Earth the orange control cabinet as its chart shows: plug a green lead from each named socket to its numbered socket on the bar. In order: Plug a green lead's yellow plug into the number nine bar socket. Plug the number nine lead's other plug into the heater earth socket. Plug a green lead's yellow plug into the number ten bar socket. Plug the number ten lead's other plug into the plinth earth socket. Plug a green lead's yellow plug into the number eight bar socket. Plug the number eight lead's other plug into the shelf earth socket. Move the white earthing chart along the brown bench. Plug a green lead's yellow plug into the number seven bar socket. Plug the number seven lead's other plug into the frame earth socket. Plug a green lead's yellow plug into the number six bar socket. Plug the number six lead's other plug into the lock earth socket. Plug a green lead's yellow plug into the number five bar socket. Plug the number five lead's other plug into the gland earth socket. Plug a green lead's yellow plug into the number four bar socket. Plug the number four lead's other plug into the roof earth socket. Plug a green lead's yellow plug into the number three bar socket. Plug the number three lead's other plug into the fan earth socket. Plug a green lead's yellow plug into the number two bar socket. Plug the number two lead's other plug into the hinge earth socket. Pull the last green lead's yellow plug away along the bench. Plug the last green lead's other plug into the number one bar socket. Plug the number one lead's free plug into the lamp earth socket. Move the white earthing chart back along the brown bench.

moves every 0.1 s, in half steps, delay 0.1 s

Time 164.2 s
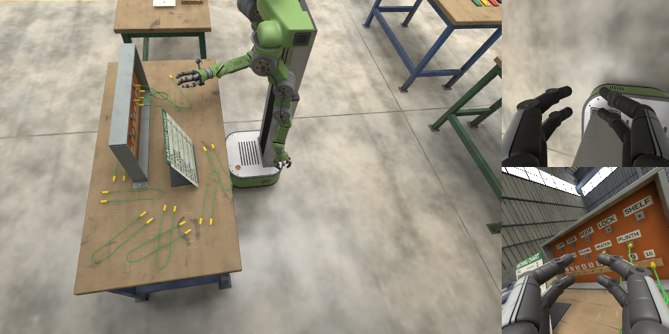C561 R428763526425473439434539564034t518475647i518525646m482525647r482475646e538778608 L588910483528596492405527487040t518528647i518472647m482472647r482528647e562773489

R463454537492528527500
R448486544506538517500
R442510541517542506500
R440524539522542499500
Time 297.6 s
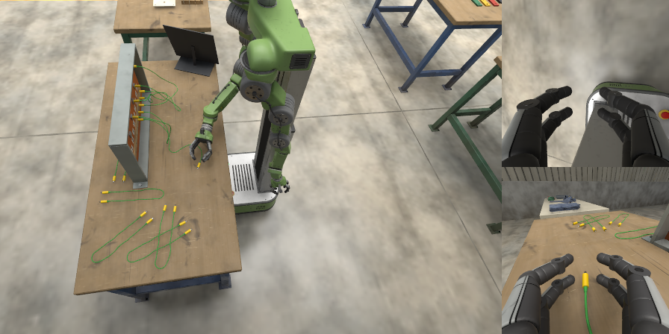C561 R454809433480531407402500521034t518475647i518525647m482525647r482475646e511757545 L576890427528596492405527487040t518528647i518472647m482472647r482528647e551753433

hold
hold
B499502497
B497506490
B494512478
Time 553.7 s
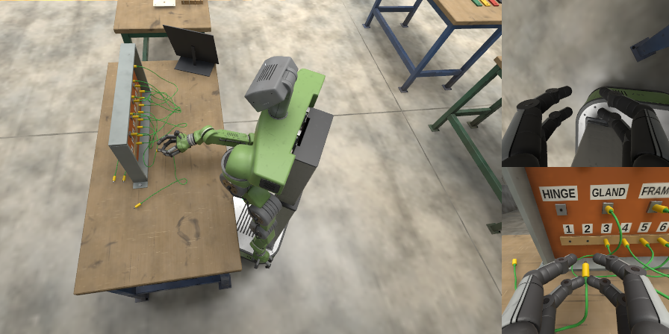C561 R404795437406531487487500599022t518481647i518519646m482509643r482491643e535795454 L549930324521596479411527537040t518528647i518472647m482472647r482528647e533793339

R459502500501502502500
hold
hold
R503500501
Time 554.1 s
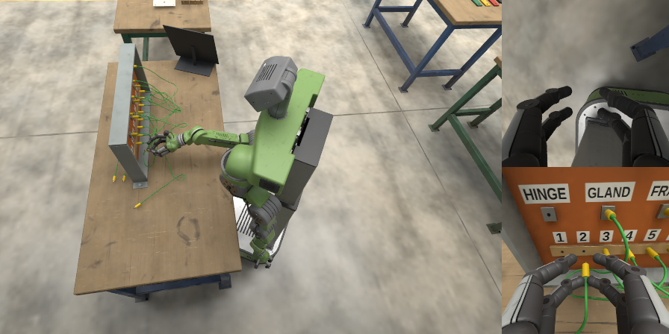C561 R396796438406531488487500599022t518481647i518519646m482509643r482491643e530794453 L549930324521596479411527537040t518528647i518472647m482472647r482528647e533793339

hold
hold
R500502500
R499502498
R499502498
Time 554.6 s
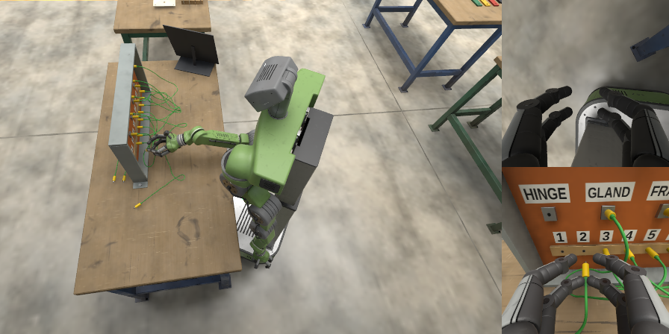C561 R396796437406531488487500599022t518481647i518519646m482509643r482491643e530795453 L549930324521596479411527537040t518528647i518472647m482472647r482528647e533793339

hold
hold
hold
R487498499500498494500
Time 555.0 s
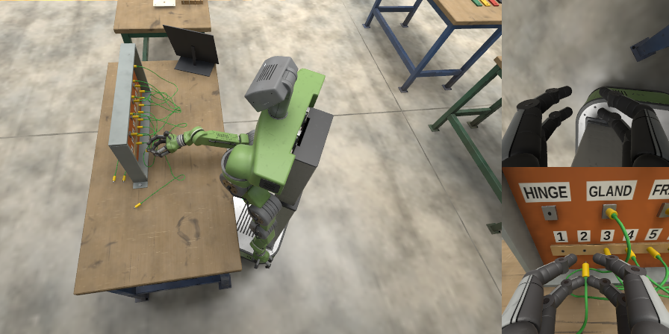C561 R396796437406531488487500599022t518481647i518519646m482509643r482491643e530795453 L549930324521596479411527537040t518528647i518472647m482472647r482528647e533793339

R471498497502496488500
R463498494501498491500
R464500496500500496500
R471498497
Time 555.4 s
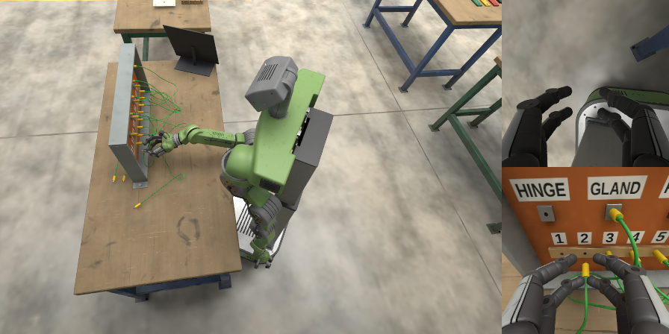C561 R390796436408536487486500599022t518481647i518519646m482509643r482491643e521792452 L549930324521596479411527537040t518528647i518472647m482472647r482528647e533793339

R478496498
R484498498
R488500498
hold
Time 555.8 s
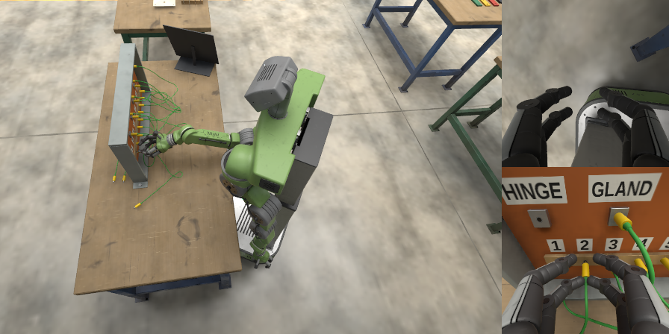C561 R386796435408537487486500599022t518481647i518519646m482509643r482491643e517791452 L549930324521596479411527537040t518528647i518472647m482472647r482528647e533793339

hold
R496500502
hold
hold
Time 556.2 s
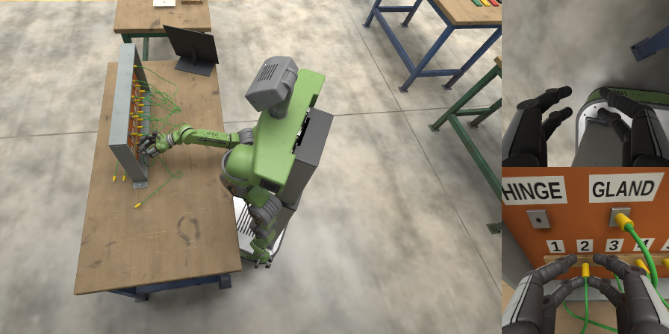C561 R385796435408537487486500599022t518481647i518519646m482509643r482491643e517791452 L549930324521596479411527537040t518528647i518472647m482472647r482528647e533793339

R491500499
R484498498
R480498498
R478496498
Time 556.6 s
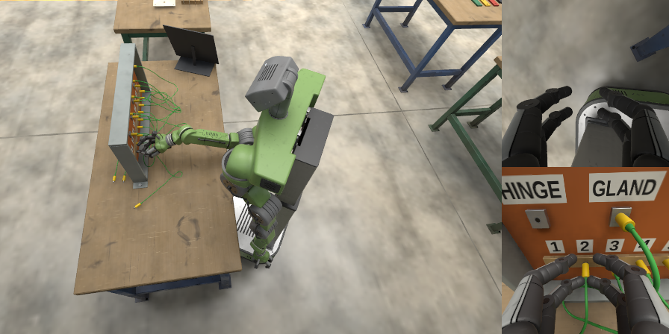C561 R384796435408537487486500599022t518481647i518519646m482509643r482491643e516791451 L549930324521596479411527537040t518528647i518472647m482472647r482528647e533793339

R475498497
R480500498
R489498500
R496498502
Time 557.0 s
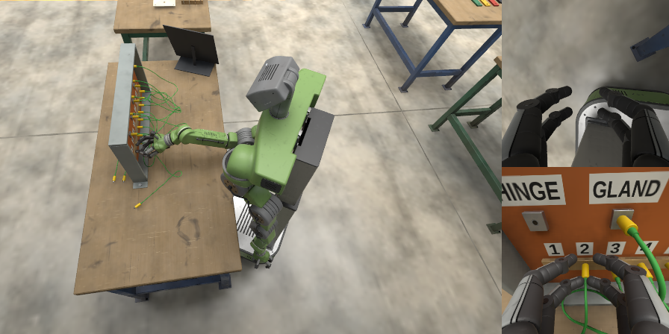C561 R383796435408538487486500599022t518481647i518519646m482509642r482491642e514790451 L549930324520596479411527537040t518528647i518472647m482472647r482528647e533793339

R503500501
R507500501
R507500501
hold
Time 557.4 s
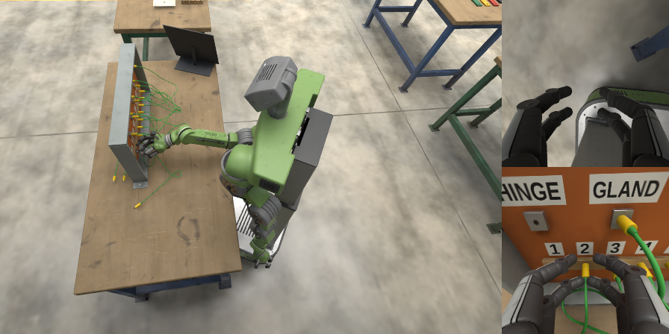C561 R384796435408537487486500599022t518481647i518519646m482509643r482491643e516791451 L549930324521596479411527537040t518528647i518472647m482472647r482528647e533793339

hold
Rt500495500i500505500m500518504r500482504
Rt500494500i500506500m500522504r500478504
R507498501m500525504r500476504
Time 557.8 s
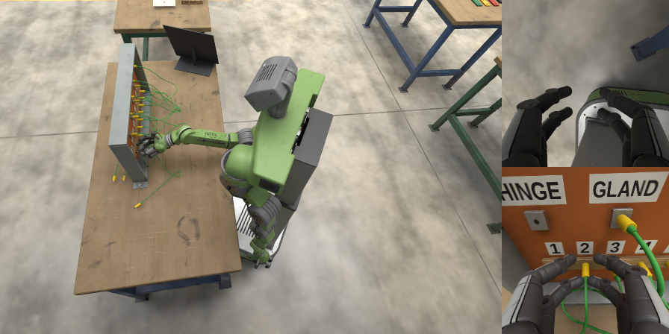C561 R384796435408536487486500599030t518477647i518522646m482520646r482480646e516791451 L549930324521596479411527537040t518528647i518472647m482472647r482528647e533793339

R512496504m500508501r500492501
R526494504m500498500r500502500
R540492507r500505500
R549488508m500496500
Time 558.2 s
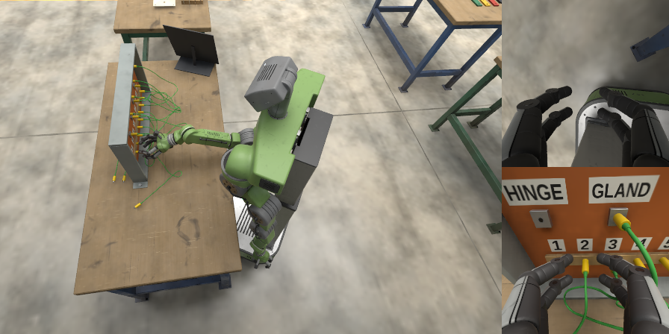C561 R389795436408536487486500599034t518475647i518525646m482527647r482473647e521792452 L549930324521596479411527537040t518528647i518472647m482472647r482528647e533793339

R549486508r500502500
R540488507
R526492504
R512496504
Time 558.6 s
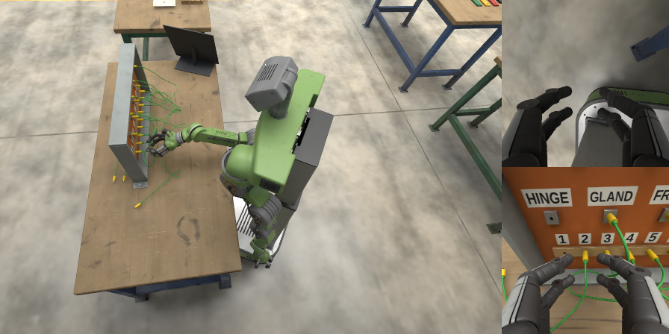C561 R398793437408536487486500599034t518475647i518525646m482525647r482475647e529793453 L549930324521596479411527537040t518528647i518472647m482472647r482528647e533793339

hold
hold
R500500500
B499500502
B492497511
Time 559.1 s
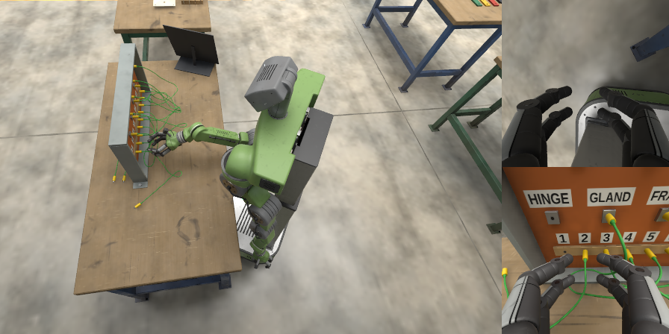C561 R398793437408536487486500599034t518475647i518525646m482525647r482475647e529792453 L549930324521596479411527537040t518528647i518472647m482472647r482528647e533793339

B480492527
B468486544
B459482557
B455481562
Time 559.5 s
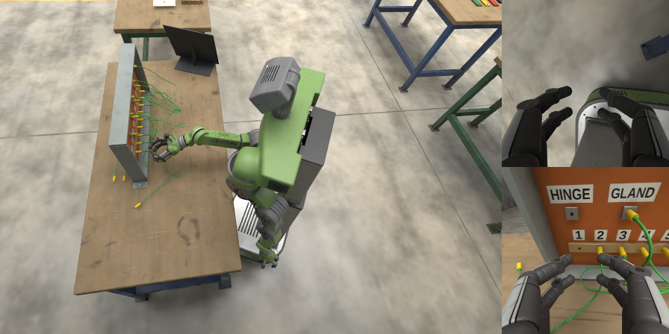C561 R405793423410537478477500597034t518475647i518525646m482525647r482475647e536793451 L566930325523595481408528528040t518528647i518472647m482472647r482528647e554793339

R505498503 B457482559
B464485549
B476490534
B490495516
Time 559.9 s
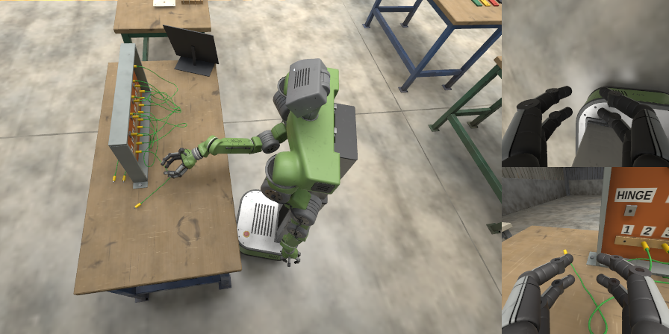C561 R424792402414536464462500592034t518475647i518525646m482525647r482475647e545793450 L598930330525596485404527513040t518528647i518472647m482472647r482528647e579793342

hold
hold
hold
hold
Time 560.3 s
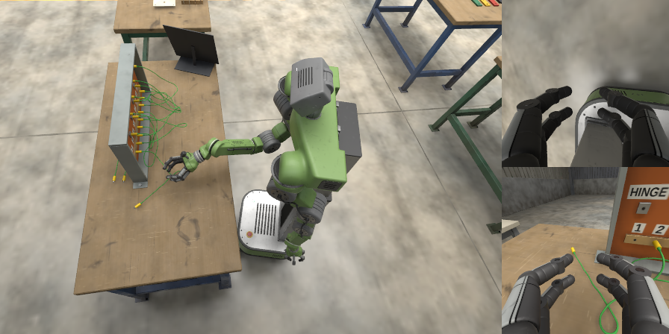C561 R422793401415537463460500592034t518475647i518525646m482525647r482475647e545793451 L599930331526596485405527512040t518528647i518472647m482472647r482528647e580793342

hold
hold
hold
hold
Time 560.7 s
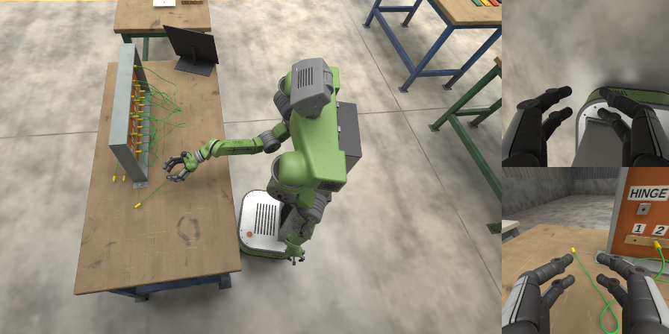C561 R424792401414536463460500592034t518475647i518525646m482525647r482475647e545793451 L599930331525596485404527512040t518528647i518472647m482472647r482528647e580793342

R485508480500490500500
R468516456500478502500
R445520432500464500500
R427520418501456496500
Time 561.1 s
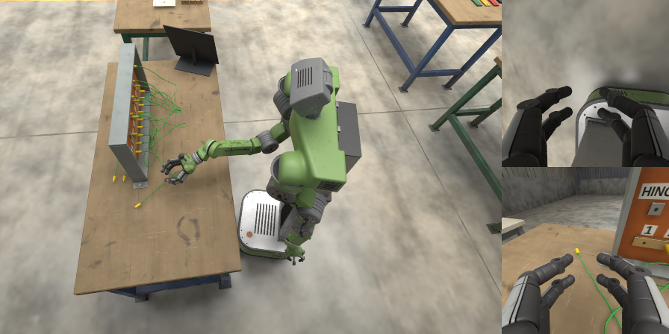C561 R417796391421536451447500585034t518475647i518525646m482525647r482475647e537792448 L599930331525596485404527512040t518528647i518472647m482472647r482528647e580793342

R412516422503458496500
R405514433501468496500
R403518450496480502500
R408524461493490507500
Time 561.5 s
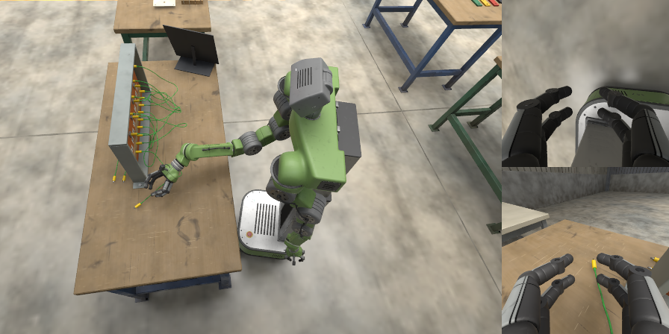C561 R400799377434538435430500571034t518475647i518525646m482525647r482475647e512783441 L599930331526596485405527512040t518528647i518472647m482472647r482528647e580793342

R430524474493498509500
R454516486493502507500
R477510495
hold
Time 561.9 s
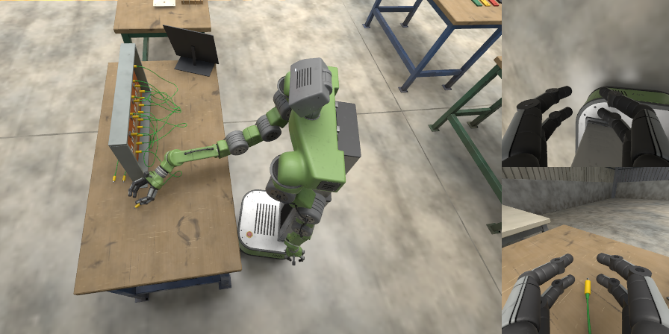C561 R387803372434532432428500570034t518475647i518525646m482525647r482475647e501779438 L599930331526596485405527512040t518528647i518472647m482472647r482528647e580793342

hold
hold
hold
hold
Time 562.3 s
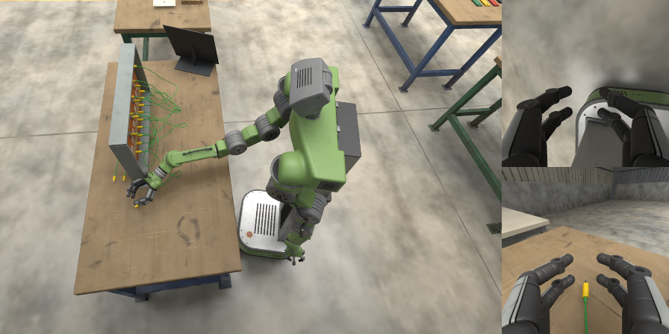C561 R386804372434532432428500570034t518475647i518525646m482525647r482475647e501779438 L599930331526596485405527512040t518528647i518472647m482472647r482528647e580793342

R502498502
hold
R504496503
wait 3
R502510504498496502500t500505500i500495500m500494500r500505500
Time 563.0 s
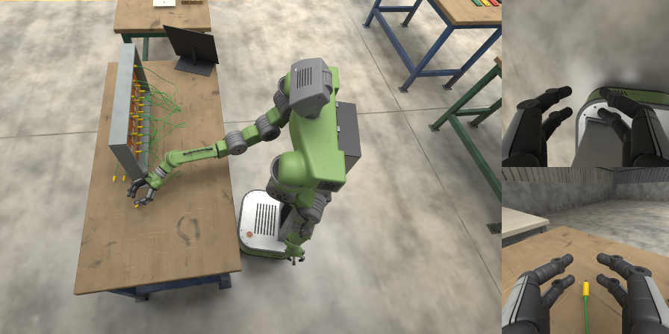C561 R387803372434532432428500570034t518475647i518525646m482525647r482475647e502779438 L599930331526596485405527512040t518528647i518472647m482472647r482528647e580793342

R505524505498492502500
R507534507498490502500t500505500i500495500r500505500
R507538509500492500500t500504499i500495499m500494498r500506498
R507536507500494500500t500510497i500486495m500485495r500515495
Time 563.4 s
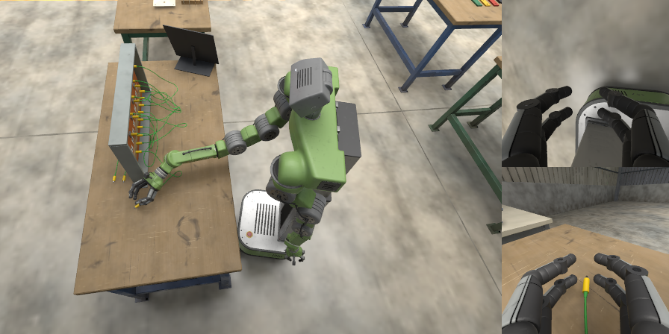C561 R388809373437530428425500566024t518480647i518520646m482519647r482480647e500780439 L599930331526596485405527512040t518528647i518472647m482472647r482528647e580793342

R504532503t500500501i500500501m500501500r500500501
R502522502500498500500t500497501i500504502m500505502r500496502
R502514502
Rm500503501
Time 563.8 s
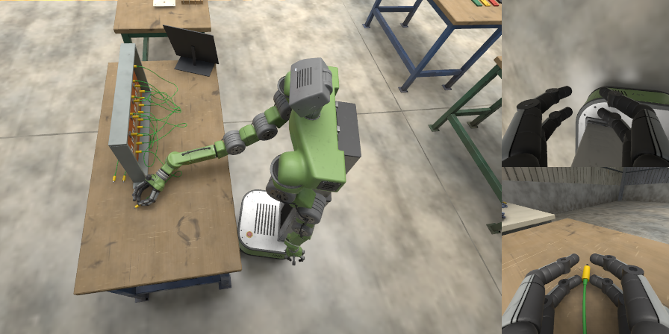C561 R388815373439530427423500564020t518482647i518518647m482517646r482483646e499780439 L599930331526596485405527512040t518528647i518472647m482472647r482528647e580793342

Ri500501500
hold
hold
Rm500485495r500515495
Rm500483493r500517493
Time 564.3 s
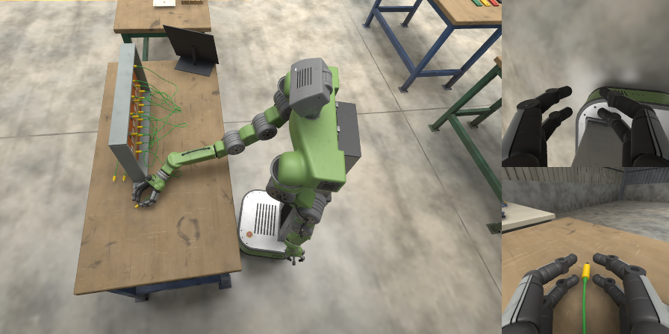C561 R388816373439531427423500564022t518481646i518519647m482516646r482485646e499780439 L599930331526596485405527512040t518528647i518472647m482472647r482528647e580793342

Rm500484493r500516493
Rm500484492r500516492
hold
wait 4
R502490502
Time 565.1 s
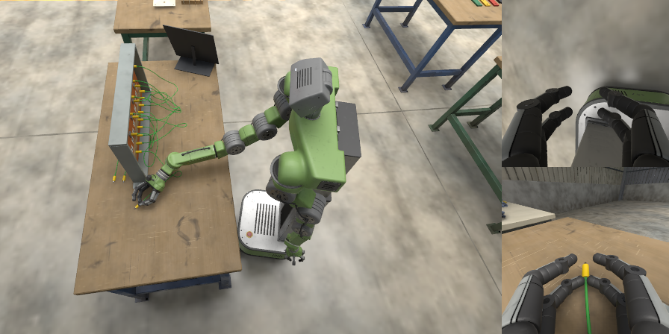C561 R388816373439531427423500564022t518481646i518519647m482509643r482491643e499780439 L599930331526596485405527512040t518528647i518472647m482472647r482528647e580793342

R502480502
R502464502
R502452502
R502454502
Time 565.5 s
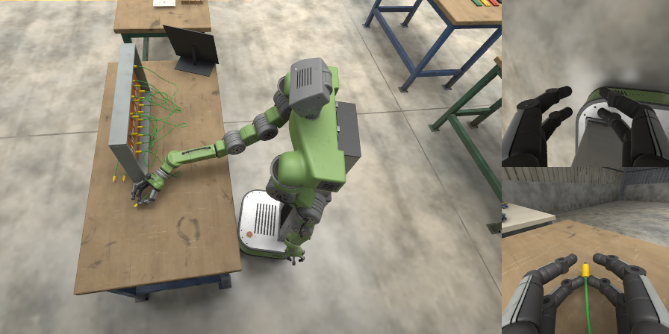C561 R388809373439531427423500564022t518481646i518519647m482509643r482491643e500780440 L599930331526596485405527512040t518528647i518472647m482472647r482528647e580793342

R502464502
R500478502
hold
hold
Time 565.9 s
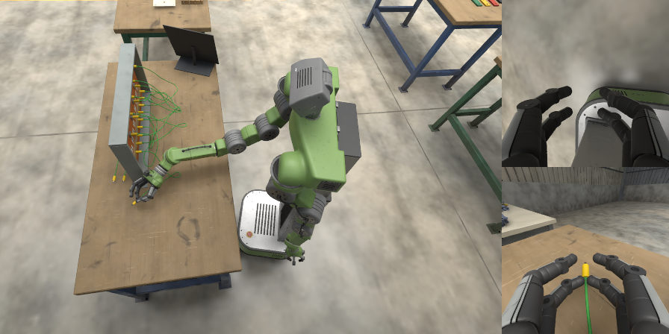C561 R388805374439531427423500564022t518481646i518519647m482509643r482491643e501779440 L599930331526596485405527512040t518528647i518472647m482472647r482528647e580793342

hold
R531490506
R564482510
R599476516
R620468521498502502500
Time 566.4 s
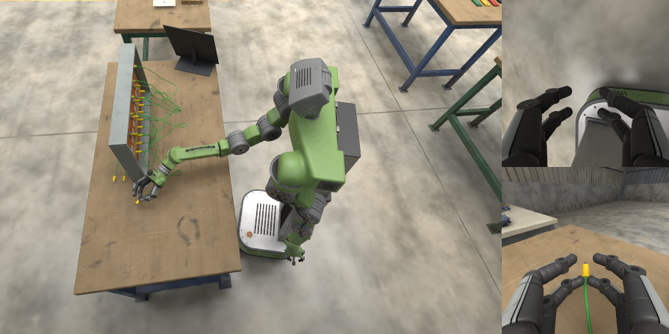C561 R396802375439531427423500564022t518481646i518519647m482509643r482491643e512786442 L599930331526596485405527512040t518528647i518472647m482472647r482528647e580793342

R625468533498506500500
R612462544498514500500
R567452570498530500500
R520444592498544500500e563506520
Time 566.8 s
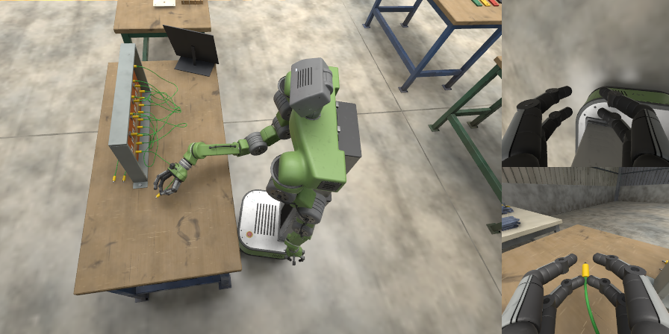C561 R421795383433530433429500571022t518481646i518519647m482509643r482491643e536793449 L599930331525596485404527512040t518528647i518472647m482472647r482528647e580793342

R487442604500550500500
R475442610500554502500
R472444614498554502500
R470446611498552502500
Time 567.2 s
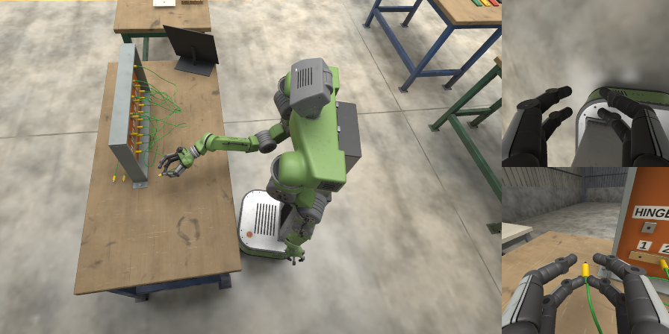C561 R418783406413530461459500591022t518481646i518519647m482509643r482491643e541791451 L599930331526596485404527512040t518528647i518472647m482472647r482528647e580793342

R446456585500544500500
R422468554500532500500
R421484526500518500500
R438494508
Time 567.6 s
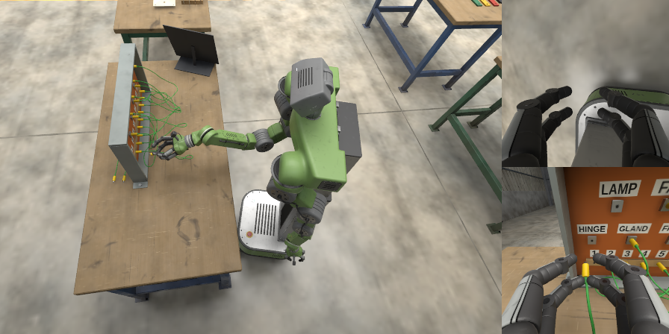C561 R403775422406529486485501599022t518481646i518519647m482509643r482491643e531787449 L599930331526596485404527512040t518528647i518472647m482472647r482528647e580793342

R468496500
hold
R502498502
hold
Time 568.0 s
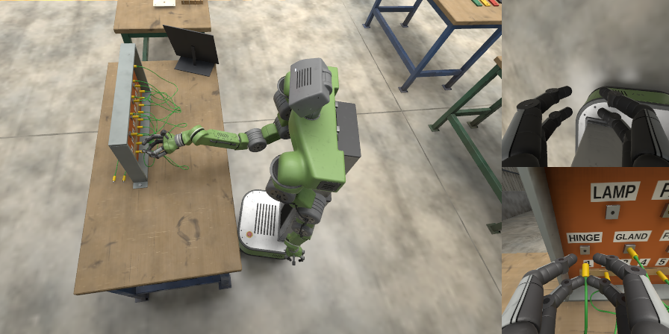C561 R399775422405529486486501599022t518481646i518519647m482509643r482491643e527786448 L599930331526596485405527512040t518528647i518472647m482472647r482528647e580793342

hold
R488500500501502496500
R473500495502502488500
R465498492502502488500
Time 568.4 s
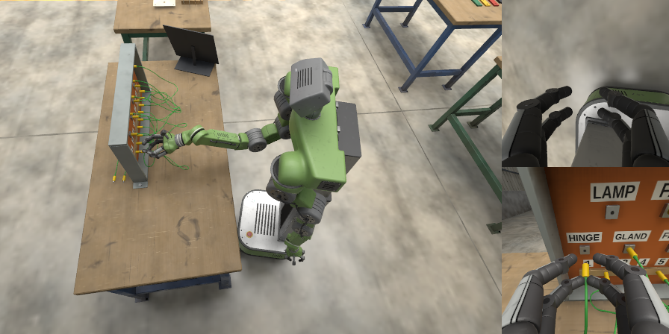C561 R397775422406532487487500599022t518481646i518519647m482509643r482491643e524784447 L599930331526596485404527512040t518528647i518472647m482472647r482528647e580793342

R463498495
R469498496500500498500
R476498499
R482498500
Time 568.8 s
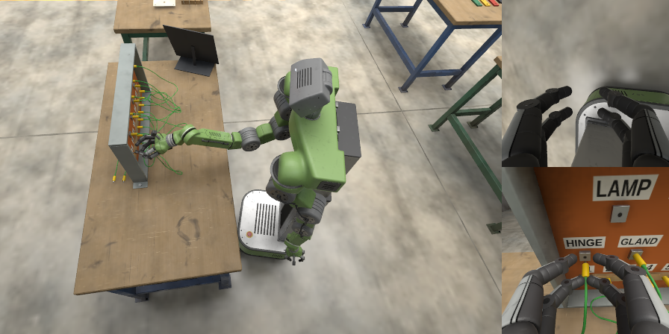C561 R390775420407536488487500599022t518481646i518519647m482509643r482491643e517780445 L599930331526596485405527512040t518528647i518472647m482472647r482528647e580793342

R488498500
R492498499
hold
hold
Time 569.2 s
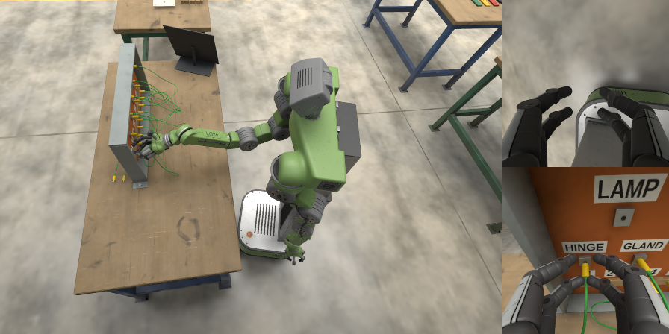C561 R387775420408536488487500599022t518481646i518519647m482509643r482491643e515780445 L599930331525596485404527512040t518528647i518472647m482472647r482528647e580793342

hold
R492498501
R486498500
R480498499
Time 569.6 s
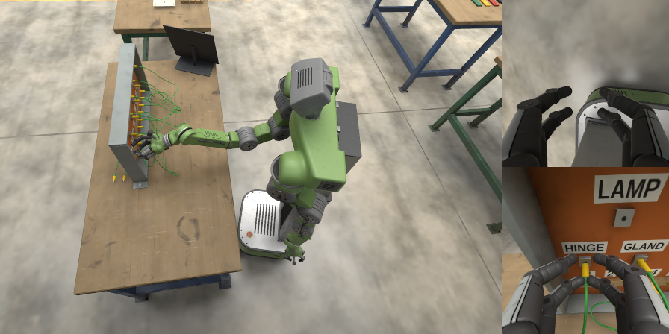C561 R387774420408536488487500599022t518481646i518519647m482509643r482491643e514779445 L599930331525596485404527512040t518528647i518472647m482472647r482528647e580793342

R478500499
R476500499
R480502499
R490500501
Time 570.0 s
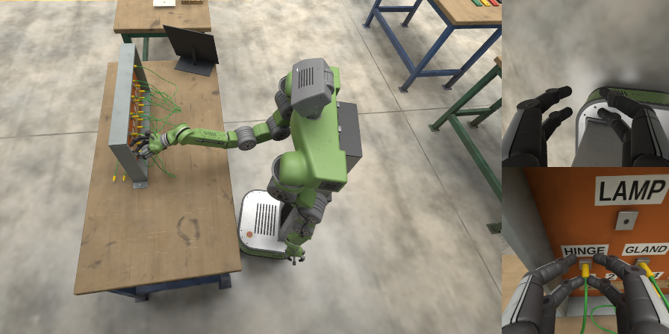C561 R385774420408537488487500599022t518481646i518519647m482509643r482491643e512778444 L599930331525596485404527512040t518528647i518472647m482472647r482528647e580793342

R498500502
R504500503
R508500503
R508500503
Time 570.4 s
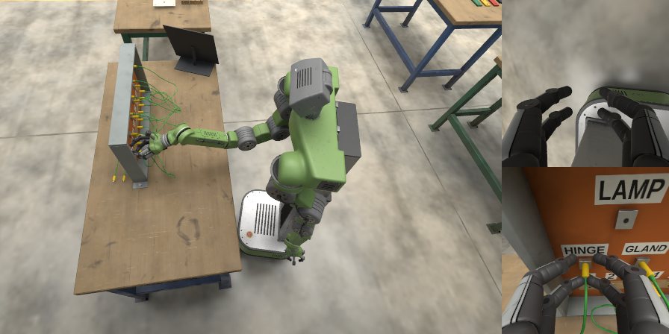C561 R386775420408536488487500599022t518481646i518519647m482509643r482491643e514779445 L599930331526596485405527512040t518528647i518472647m482472647r482528647e580793342

hold
hold
R504498501t500496500i500504500m500517503r500483503
Rt500494501i500506500m500522504r500478504
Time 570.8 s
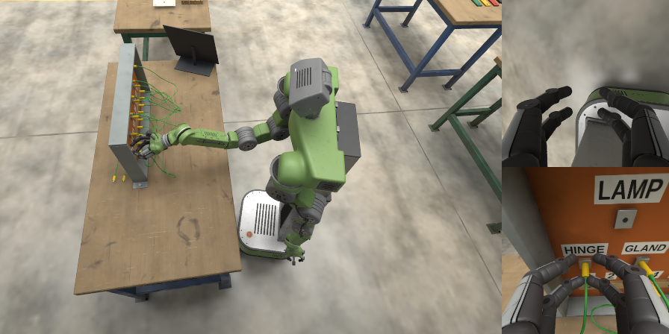C561 R386775420407536488487500599024t518480646i518520647m482510644r482490644e514779445 L599930331526596485405527512040t518528647i518472647m482472647r482528647e580793342

R508498501t500495500m500525504r500476504
R512498502m500508501r500492501
R527494505m500498500r500502500
R541490507m500495499r500505499
